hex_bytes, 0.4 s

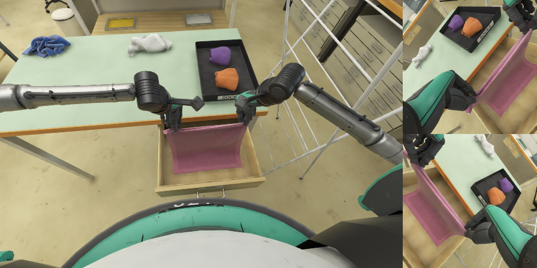R 145 470 322, 10 97 -21, -43 23 87, 0, tips 13 40 125, 22 52 126, 1 52 126, -13 47 122, -27 49 109. L -83 470 300, -4 97 -23, -18 -23 -96, 0, tips 16 -38 125, 21 -53 126, 3 -48 126, -13 -47 122, -28 -48 109. Base. Head -6 57. Camera 1367, 0 87 50, 100 0 0

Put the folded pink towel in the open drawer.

79995C8DA7D07FF816FFF8008008008008008008008008008008008008008008007A86A98DF8307F87FEFFF800800800800800800800800800800800800800800800800800800800800
